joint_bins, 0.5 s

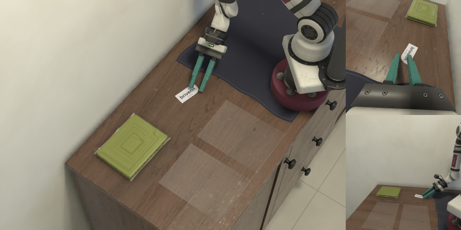R joints 46 52 130 67 58 -22, 300 -45 15, 45 62 -64, 83 -56 4, 21. Camera 485 925 1415, -6 -53 -85, -99 15 -2

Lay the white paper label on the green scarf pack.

129 128 128 127 129 128 1
